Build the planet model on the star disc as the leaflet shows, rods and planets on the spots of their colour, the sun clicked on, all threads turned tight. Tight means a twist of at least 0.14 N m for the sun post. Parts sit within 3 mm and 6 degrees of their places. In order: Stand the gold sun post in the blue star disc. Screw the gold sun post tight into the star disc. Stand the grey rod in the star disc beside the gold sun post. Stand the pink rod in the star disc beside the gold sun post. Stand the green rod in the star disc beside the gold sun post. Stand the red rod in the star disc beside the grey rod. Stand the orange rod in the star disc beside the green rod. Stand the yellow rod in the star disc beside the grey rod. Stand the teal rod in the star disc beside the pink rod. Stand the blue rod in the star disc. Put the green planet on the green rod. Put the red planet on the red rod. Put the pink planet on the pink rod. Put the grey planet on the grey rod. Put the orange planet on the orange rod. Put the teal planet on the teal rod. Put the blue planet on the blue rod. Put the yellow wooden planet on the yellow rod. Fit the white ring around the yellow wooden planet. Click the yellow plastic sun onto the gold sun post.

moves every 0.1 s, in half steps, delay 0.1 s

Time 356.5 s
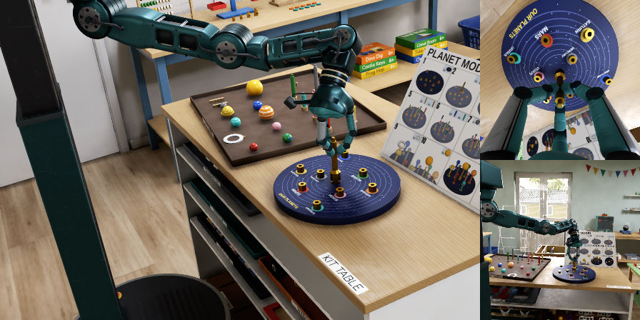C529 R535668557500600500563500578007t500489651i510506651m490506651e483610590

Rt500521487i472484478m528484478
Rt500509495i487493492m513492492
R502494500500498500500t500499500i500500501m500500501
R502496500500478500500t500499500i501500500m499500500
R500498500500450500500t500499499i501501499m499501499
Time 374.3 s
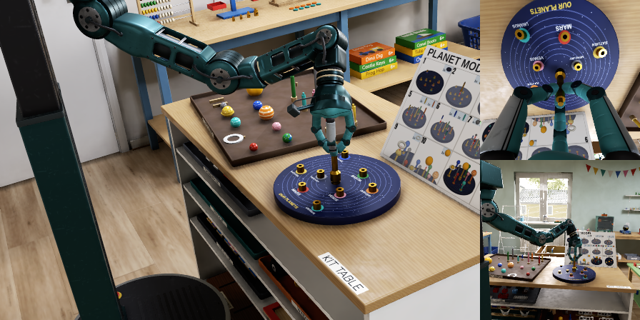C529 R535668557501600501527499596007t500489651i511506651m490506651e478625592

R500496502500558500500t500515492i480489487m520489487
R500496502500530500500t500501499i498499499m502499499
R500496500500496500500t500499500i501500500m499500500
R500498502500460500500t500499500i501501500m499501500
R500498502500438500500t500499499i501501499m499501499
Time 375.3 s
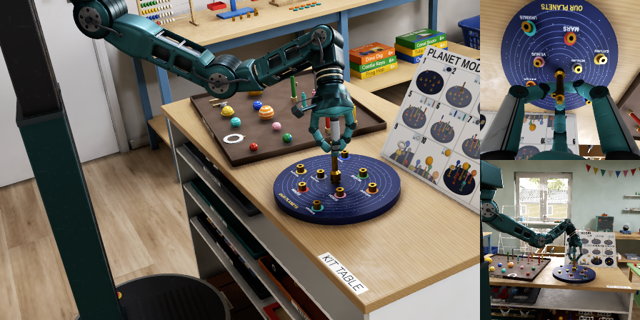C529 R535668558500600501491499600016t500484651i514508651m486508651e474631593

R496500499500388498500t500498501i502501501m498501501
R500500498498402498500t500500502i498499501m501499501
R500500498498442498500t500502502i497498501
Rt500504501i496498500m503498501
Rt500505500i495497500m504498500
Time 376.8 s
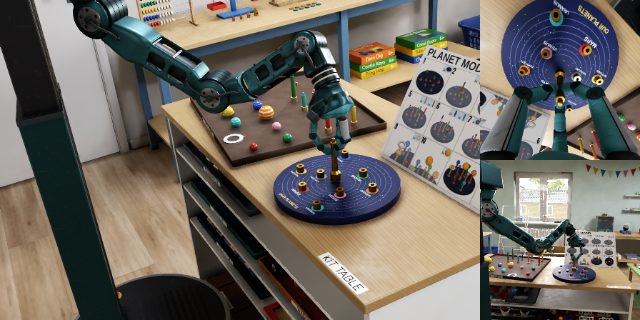C529 R535668557501600501461500592008t500488651i510506652m489506651e470637592

R502498502500608502500t500525483i468482472m531482474
R502498500498592500500
R502498500498578500500t500525483
R502496500500568500500t500520488i474485480m525486481
R502496500500542500500t500507497i490494495m509495495
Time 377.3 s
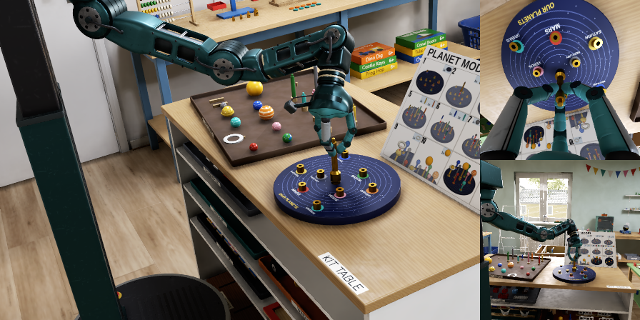C529 R535668557501600500547500588007t500489651i510506651m489506651e480619591

R502494500500512500500t500499500i501500500m499500500
R502496500500474500500t500499500
R502498500500446500500t500499499i501501499m499501499
R500500502500432500500t500499499i501500499m498501500
R500500502500416500500t500497499i502501499m497502500
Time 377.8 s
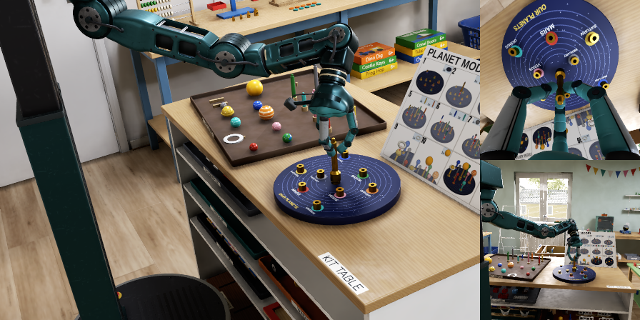C529 R535668557500600500547500588012t500486652i513507652m488507651e480619592

R500502500500400500500m498501500
R498502500500390500500
R496500499500388500500i502501500m499501500
R496500499500388500500t500498501i502501501m498501501
R498500500500390500500i500500501m499501501
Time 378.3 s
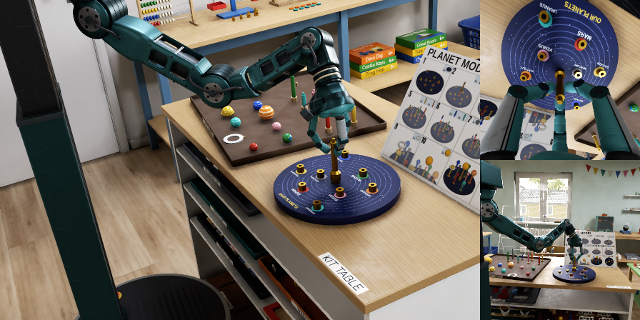C529 R535668558500600500460500592017t500483651i515509651m485508651e470636592

R500500498498424500500t500502501i497499501m502499501
R500500498500468498500t500503501m503498501
Rt500504500i496498500m504498500
Rt500504500i496497500m504497500
Rt500501500i498499499m502499499
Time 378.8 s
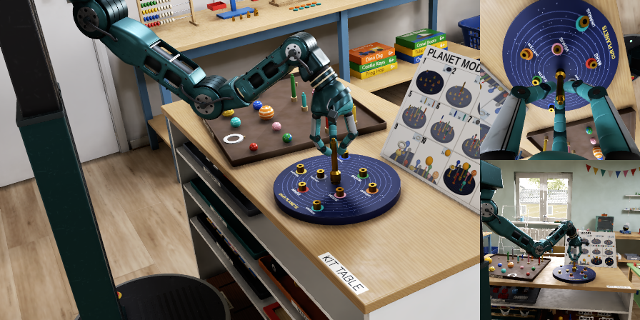C529 R535668557501600500418500557014t500485652i513508653m487508653e466641589

Rt500509495i487493492m512493492
Rt500516490i478487484m522487484
R500500500500504500500t500519489i475486482m524486482
R500498500500538500500
R500498500500580502500
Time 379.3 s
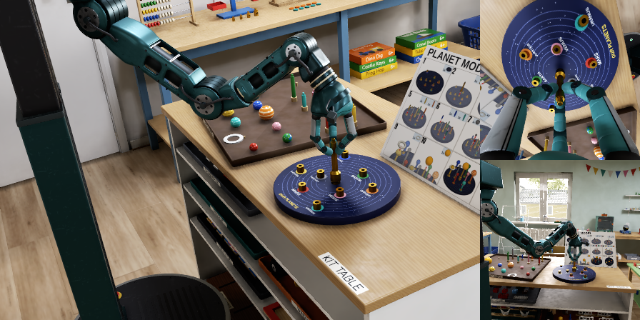C529 R535668557500600500420500561008t500488651i511506651m489506651e466641589

R500498500500606502500t500519488i475485481m525485481
R500498500500612500500t500522486i472484477m528484478
R500498500498612500500t500524484i469482474m531482474
R500498500498610502500t500525483i468481472m532481472
R500498500500598502500
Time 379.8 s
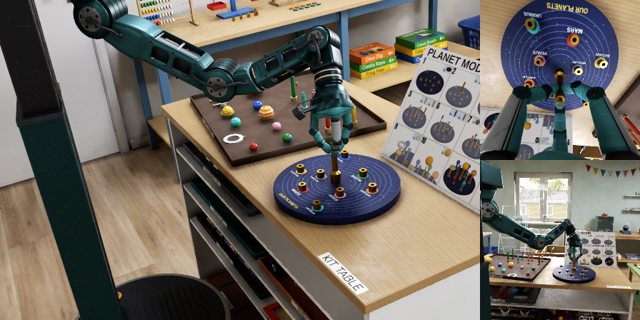C529 R535668557500600500504500600007t500488651i510506651m490506651e474632593

R500498500500582500500
R502498500500572500500
R500498500500552500500t500523486i471483476m529483477
R500498500500526500500t500519489i475485481m524486482
Rt500517490i477486483m523487484
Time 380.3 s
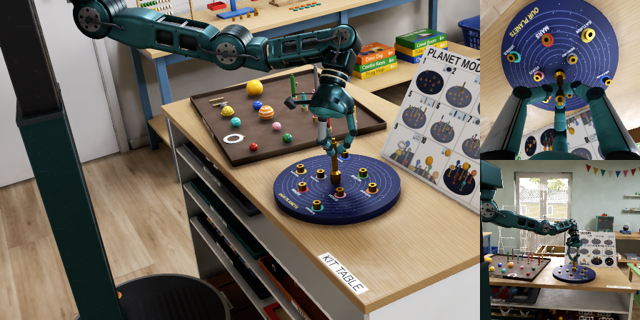C529 R535668557500600500563500578007t500488651i510506651m490506651e482611590

hold
hold
R500498500
Rt500513493i483490489m517490489
R500496500t500504498i495497497m505497497
R500496500500492500500t500499500i501500500m499500500
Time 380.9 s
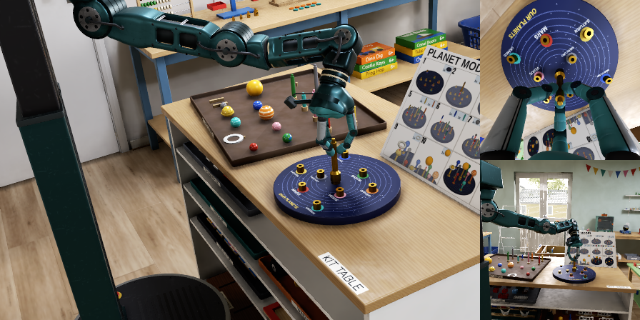C529 R535668557500600500563500577008t500488651i511506651m490506651e483609590

R500498500500468500500t500499500
R500498500500444500500t500498500i501501500m499501500
R498500502498430500500t500498499i501501499m498501499
R500502502500414500500t500498499
R500502502500398500500t500499500m498501500
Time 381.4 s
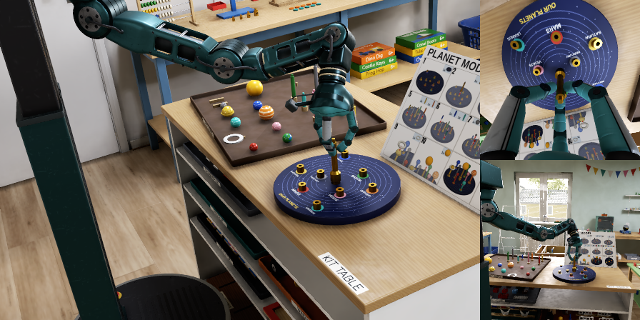C529 R535667557500600500533500594013t500485651i513508652m488507651e479622592

R498500500500390500500t500499501i502501501m498501501
R496500499500388500500t500499501m498501501
R498500498500388498500t500498501i502501501m498501501
R500500498500394498500t500500501i499499500m500500501
R498500498498430498500t500503501i496498500m503498501
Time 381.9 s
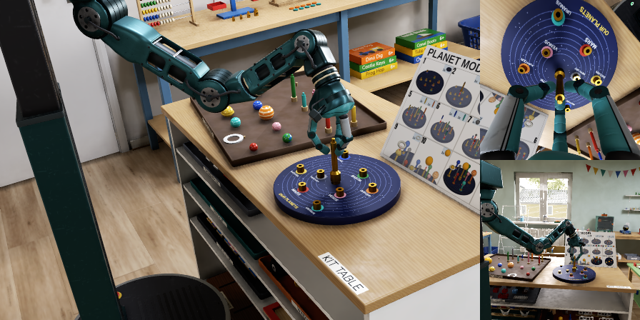C529 R535668558500600500440500580018t500483652i515509652m485509652e468639591

R498500500500472500500t500504500
Rt500505500i496498500m505497500
Rt500503499i497498499m504498498
Rt500512493i484491490m516491489
R500500500500506500500t500522486i472484478m528484478
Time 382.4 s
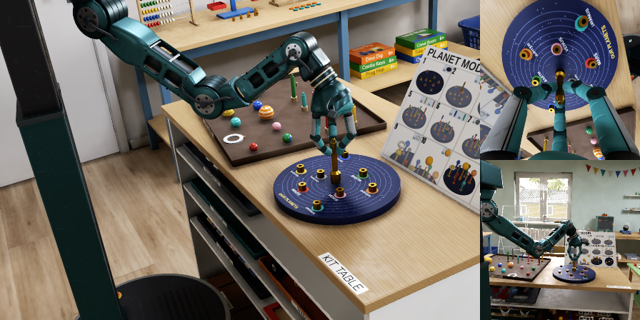C529 R535668557500600500418500558011t500486653i512507653m488507653e466641589

R500500500500540500500t500525484i469482474m531482474
R500498500500584500500t500526483i468481472m532482472
R500498502500608500500i468481472
R500498502500612500500m532482472
R500498500500612500500i468481471
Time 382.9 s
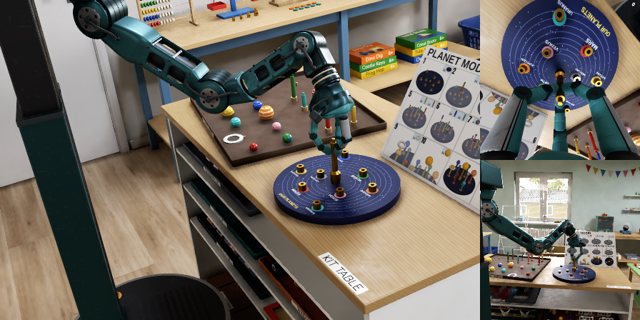C529 R535668557500600501456499590007t500488651i510506651m490506651e470637592

R500498502500610502500
R500498500498598502500
R502498500498582502500
R502498500500570500500t500523485i470483475m529483476
R500496500500548500500t500511494i485491491m515492491
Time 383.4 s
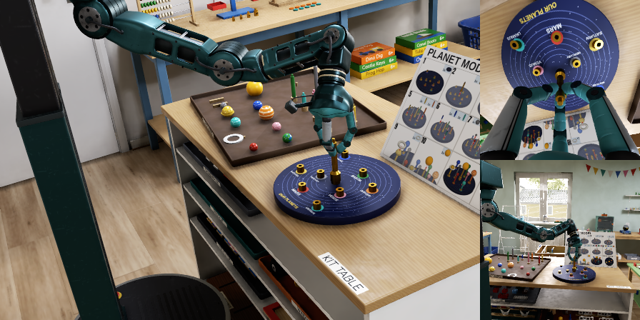C529 R535668557500600500545500589007t500488651i510506651m490506651e480619592

R500496500500522500500t500499500i499500500m500500501
R502496500500486500500i501500500m499500500
R500498500502452498500t500499500i501501500m499501500
R500500502500434498500t500499499i501500499m499501499
R498502502500420500500t500498499i502501499m498501499
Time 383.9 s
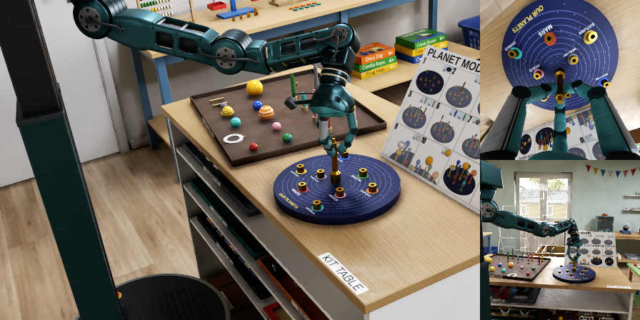C529 R535668557500600500550500587012t500486652i513507652m488507652e481617591

R500502502500404500500t500498499m498501499
R500502500500392500500t500498500
R498500500498388500500t500499500m498501500
R497500497498388500500t500499501i501501501m498501501
R498500500500388500500t500498501i502501501m498501501
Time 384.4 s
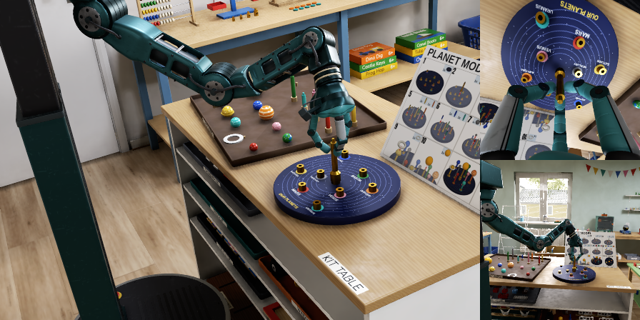C529 R535668558500600500465500594017t500483651i515508651m486508651e471636592

R500500498500412500500t500502501i498499501m502499501
R500500498500456498500t500503501i497498501
Ri496498500m503498500
Rt500504500i495497500m504498500
Rt500504500m504498500
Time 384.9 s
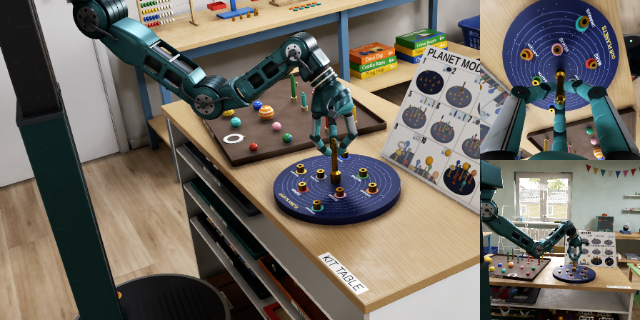C529 R535668557501600500418501557014t500485652i513508653m487508652e466641589

Rt500506497i491495495m508495496
Rt500514492i481489487m518490488
Rt500516490i478487484m521488485
R500500502500524500500t500514492i480489486m519489487
R500498502500568500500t500515492i479488485m520488486
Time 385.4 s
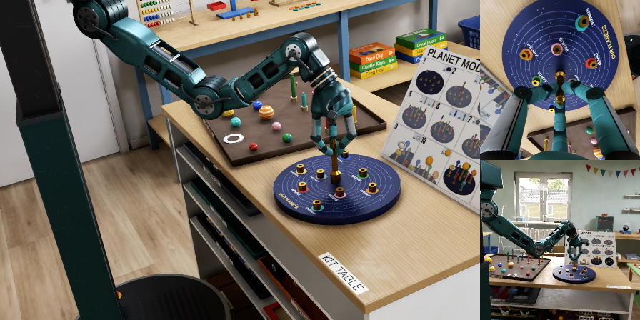C529 R535668557500600500418500558008t500488651i511506652m489506652e466641589

R500498502500600502500t500516491i478487484m521488485
R500498502500612502500t500519488i475485480m525486481
R500498502500614500500t500521487i472484478m527484478
R502498502500614500500t500523484i469482473m530483474
R502498502498604502500t500524484i468482473m531482473
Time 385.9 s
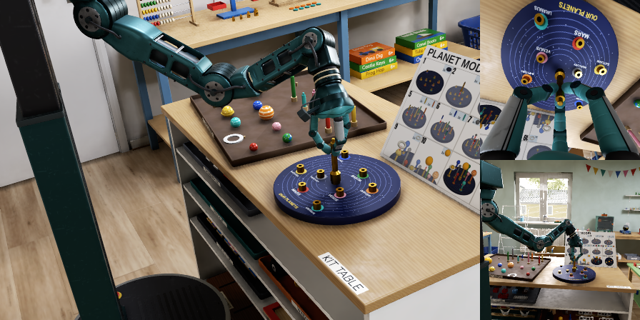C529 R535668557500600501487499599007t500489651i510506652m489506651e473633593

R502498500498588502500i468482472
R502498500500576500500t500525483i467481471m532482472
R502496500500560500500t500516491i478488485m521488485
R502496500500534500500t500503499i496498498m504498498
R502494500500500500500t500499500i501500500m499500500
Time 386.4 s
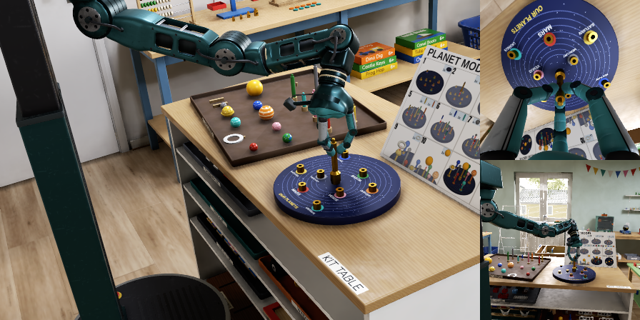C529 R535668557500600500559500581007t500489651i510506652m489506651e482613590

R502496500500464500500t500499500i501501500m499501500
R500498500500440500500t500499499i501500499m499501499
R500502502500428500500t500499499i501501499m498501500
R500502502500412500500t500498499i502501499m497502500
R500502500500396500500t500497499m498501500
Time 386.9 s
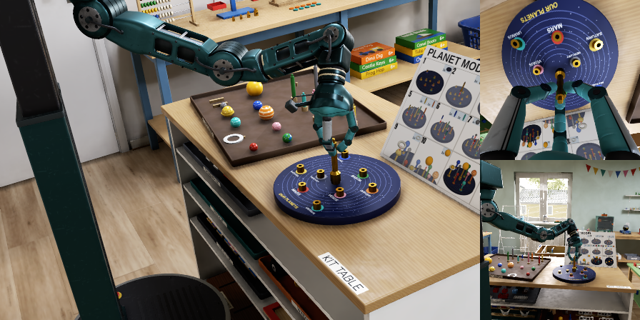C529 R535668558500600500531500595013t500485651i513508652m487507651e478623592

R498500500500388500500
R498500500500388500500t500499500i502501500m499501500
R498500500500388500500t500499502i502501501m498501501
R498500498500398498500t500499502i499499501m501500501
R498500498498438498500t500502502i497498501m502499501
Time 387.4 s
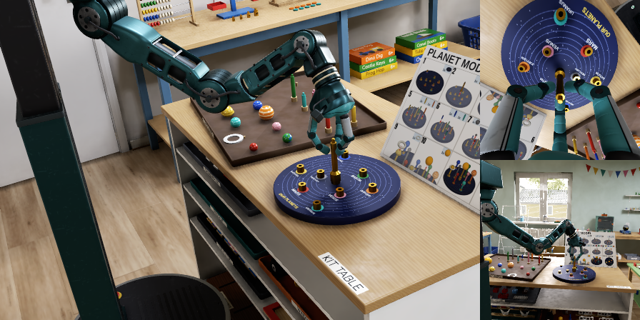C529 R535668558499600500437499578019t500482651i516509652m485509652e468639591

Rt500504500i496498500m504498500
Rt500505500i495497500m504498500
R500500500502500500500t500505500m504498500
R500500500t500503498i495497497m505497497
Rt500512493i483490488m516491489
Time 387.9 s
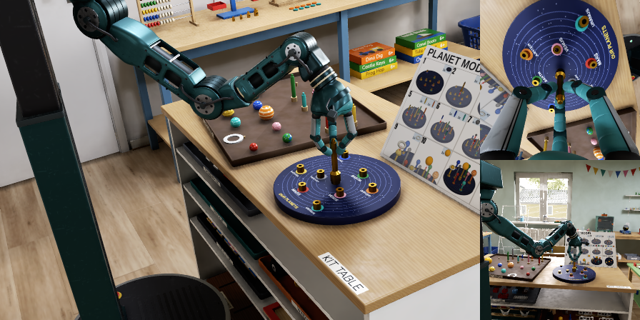C529 R535668557500600500418501558012t500486653i512507653m488507653e466641589

Rt500517489i477487483m522487484
R500500500500512500500
R500498500500550500500t500517490i477486483m523487484
R500498502500590500500t500518490m523487483
R500498500500608500500i476486482
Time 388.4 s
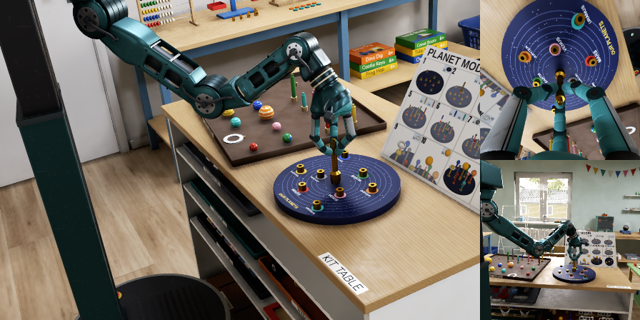C529 R535668557500600501428500569008t500488651i511506651m489506651e467640590

R500498500500612502500t500521487i473484479m526485480
R500498502500612502500t500523485i470483475m529483476
R500498502498608502500t500525483i467481471m532482472
R500498500498594500500
R500498500500580500500
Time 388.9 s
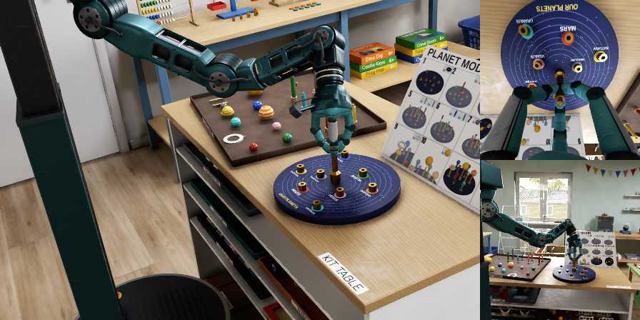C529 R535668557500600500519500598007t500488651i510506651m490506651e477627593

R500496500500568500500t500521487i473484478m526485479
R500496500500544500500t500508496i489493494m511494494
R500494500500514500500t500499500i500500501m500500501
R502496500500478500500t500499500i501500500m499501500
R500498500500448500500t500499499i501501499m499501499
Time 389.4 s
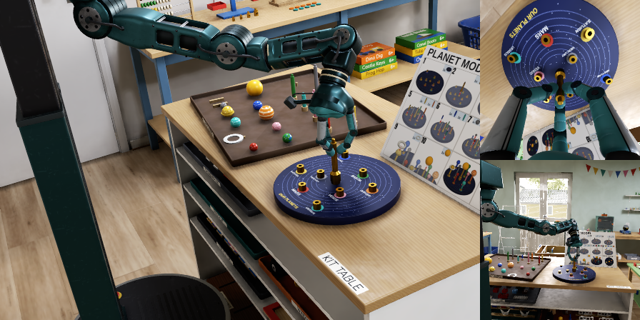C529 R535668557500600500562500578009t500487651i512507652m489506652e482611590

R500500502500432500500t500499500i501501499m499501499
R500502502500418500500t500498500i501501499m498501500
R500502502500402500500t500498500m498501500
R498502500500392500500
R498500500500388500500
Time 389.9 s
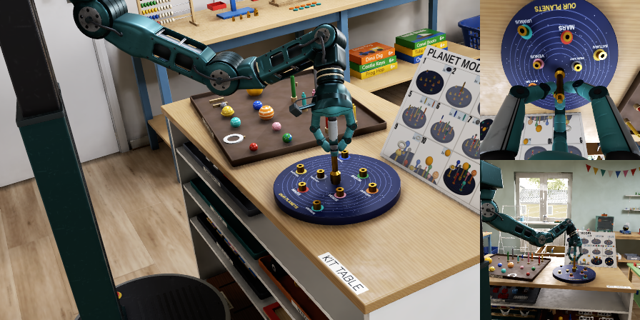C529 R535668558500600501502499600015t500484651i514508652m487508651e475630593

R498500498500388500500t500499500i502501500m498501500
R498500500500388500500t500498501i501501501m499501501
R498500498498420498500t500502501i498499501m502499501
R498500498500464498500
Rt500504500i496498500m503498500
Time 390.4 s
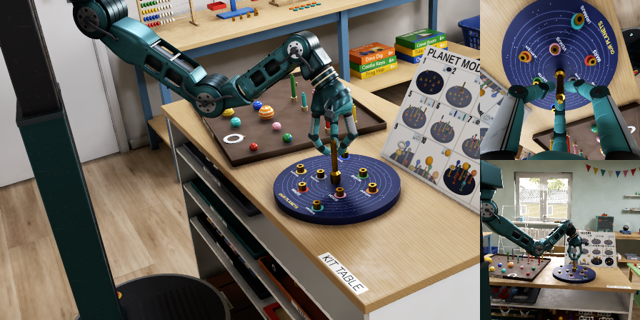C529 R535668557500600499420500560018t500483652i515509652m485509652e466640590

R500500502t500504500i496497500m504498500
Rt500502499i497498498m503498498
Rt500512493i483490489m517490489
Rt500522486i471483477m528484478
R500500500500502500500t500527482i467481471m532481472
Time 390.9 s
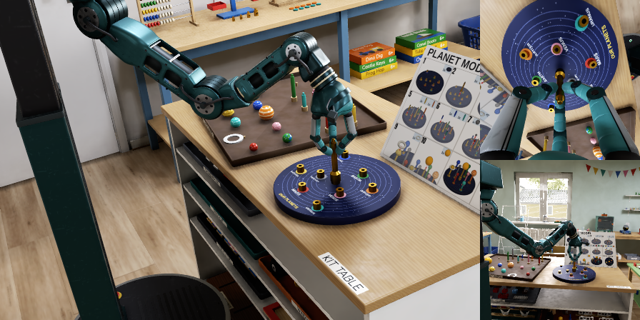C529 R535668557500600500418500558008t500487651i511506652m489506651e466641589

R500498500500532500500t500522486i471483476m528484477
R500498502500576500500t500517490i477486483m523487483
R500498502500604500500
R500498502500612500500t500520488i474485480m526485480
R502498502500614502500t500523486i471483476m529483477
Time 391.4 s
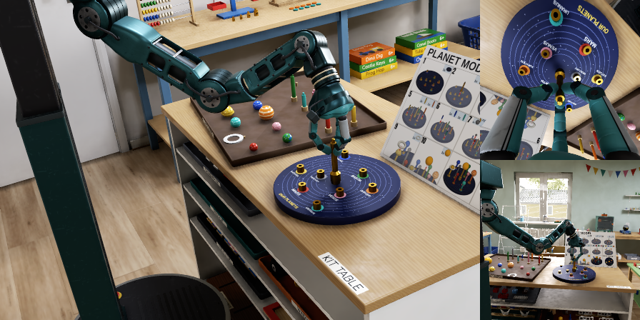C529 R535668557500600501461499592007t500488651i510506651m489506651e469638592

R502498502498614502500t500525483i468482472m532482472
R502498500498602502500
R500498500500584502500
R502498500500574500500m531482473
R500498500500558500500
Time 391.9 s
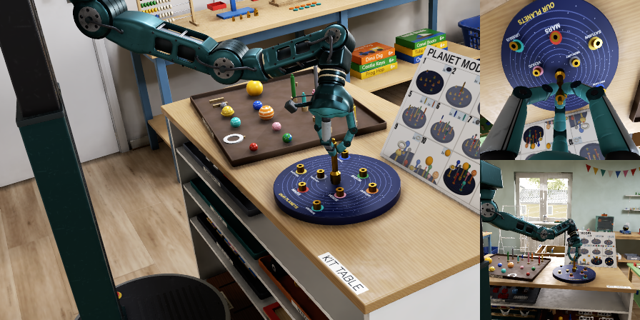C529 R535668557500600500547500588007t500489650i511506651m490506650e479620592

R500498502500530500500
hold
R500498500
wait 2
R500496500t500514493i482489488m517490489
R500494500500500500500t500499500i499500500m501500500
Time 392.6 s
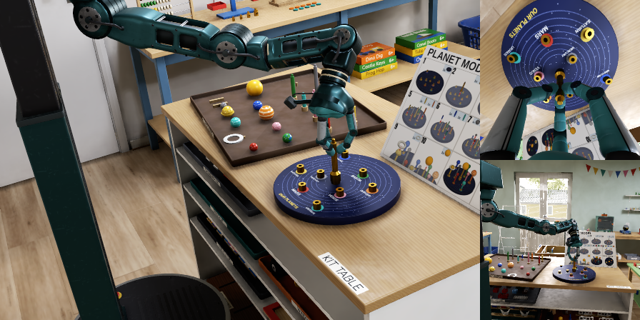C529 R535668557500600500563500578007t500488651i510506651m490506651e483611590

R500482500500486500500i501500500m499500500
R500468500500470500500t500499499i501501499m499501499
R498462502500462500500t500499499i501500499m499501499
R498464502500462500500t500498499i501500499m498501500
R498470500500462500500t500498500i502501500m497502500
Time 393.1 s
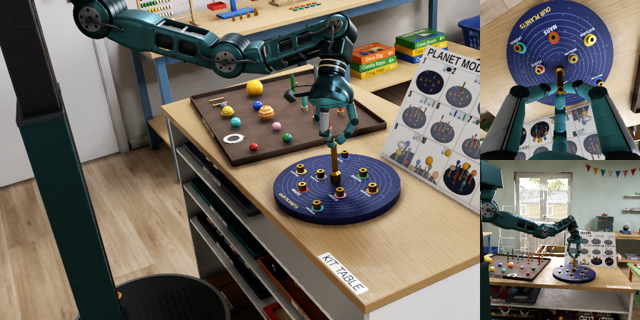C529 R535662557500600500545500590012t500485651i513507652m488507650e481616591

R500474502500462500500t500496501i504502500m496502501
R501478506500472500500t500496502i504502501m495503502
R504478517500484500500i503502501
R509478541500484500500t500498501
R515478567500474500500
